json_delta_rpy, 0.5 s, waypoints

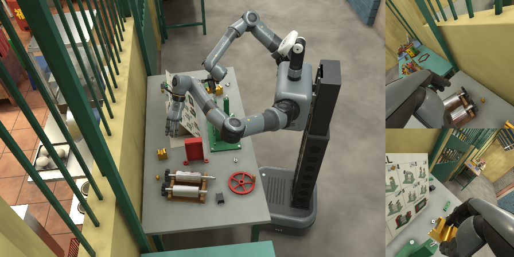R 483 -84 266, 1 0 -100, 43 -90 0, 28, tips 17 25 123, 26 69 125, 6 69 124, -13 42 57. L 607 297 346, 17 -4 -98, 5 -100 5, 96, tips 17 13 122, 29 -106 124, 6 -107 124, -18 -107 121. Base. Camera 128 1375 1547, 22 -65 -73, -97 -24 -9

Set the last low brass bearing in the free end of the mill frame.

{"right": {"position": {"x": -0.3, "y": 2.6, "z": 1.8}, "rotation": {"roll": -0.1, "pitch": -0.1, "yaw": 0.0}, "grip": 0.14, "thumb": {"thumb_x": 3.4, "thumb_y": 29.1, "thumb_z": -10.6}, "index": {"index_x": -1.0, "index_y": -15.7, "index_z": -5.4}, "middle": {"middle_x": 0.0, "middle_y": -15.7, "middle_z": -5.9}, "ring": {"ring_x": 0.2, "ring_y": -0.8, "ring_z": 0.4}}, "left": {"position": {"x": -2.0, "y": 2.8, "z": 0.1}, "rotation": {"roll": 0.0, "pitch": -0.2, "yaw": -0.1}, "thumb": {"thumb_x": 0.2, "thumb_y": -0.7, "thumb_z": 0.5}, "index": {"index_x": 0.0, "index_y": 0.1, "index_z": 0.3}, "middle": {"middle_x": 0.0, "middle_y": -0.4, "middle_z": -0.1}, "ring": {"ring_x": 0.2, "ring_y": -0.2, "ring_z": -0.1}}, "base": {"forward": -2.8, "left": 0.1, "turn_left": -3.3}}
